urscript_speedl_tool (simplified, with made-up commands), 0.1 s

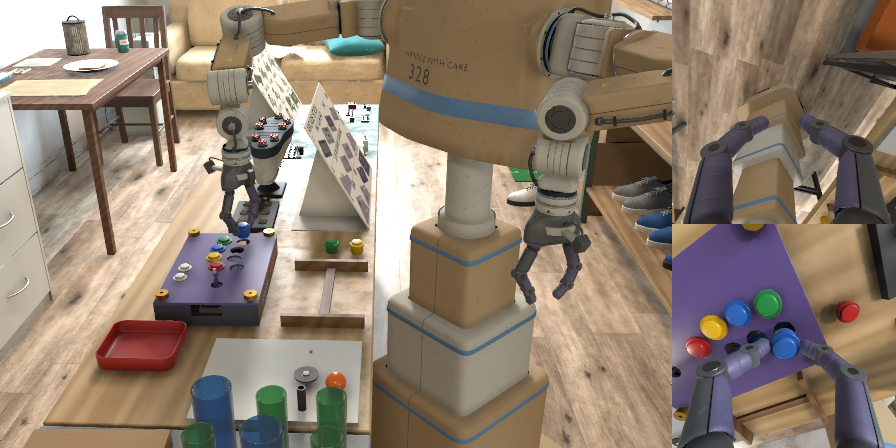R -217 652 1387, 0 100 -1, 54 0 84, 29, tips 0 -22 146, 0 23 146. L 324 587 974, 0 100 0, -95 0 -30, 32, tips 0 24 146, 0 -24 147. Base. Camera 749, -1 43 90, 100 2 0

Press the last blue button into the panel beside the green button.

right: speedl(in_tool([0.002, -0.001, 0.038, 0.00, 0.00, 0.00]), a=5)
right: rq_move(227)
right: set_thumb([0.000, 0.000, 0.000])
right: set_index([0.000, 0.000, 0.000])
left: speedl(in_tool([0.000, 0.000, 0.000, 0.00, 0.00, 0.00]), a=5)
left: rq_move(190)
left: set_thumb([0.000, 0.000, 0.000])
left: set_index([0.000, 0.000, 0.000])
set_base([0.000, 0.000, 0.00])
